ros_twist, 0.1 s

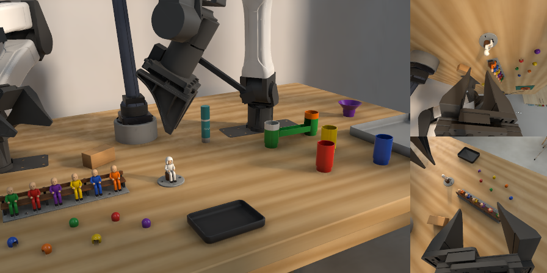R 226 -213 131, 55 53 -65, 74 -66 9, 75. L 244 22 102, -23 -45 -86, 86 -51 4, 32. Camera 909 -169 330, -88 33 -34, 36 93 -2

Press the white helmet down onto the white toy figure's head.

right_twist: {linear: {x: 0.000, y: 0.000, z: 0.000}, angular: {x: 0.00, y: 0.00, z: 0.00}}
right_gripper: {position: 0.075}
left_twist: {linear: {x: -0.016, y: 0.019, z: -0.002}, angular: {x: 0.08, y: 0.07, z: 0.00}}
left_gripper: {position: 0.031}
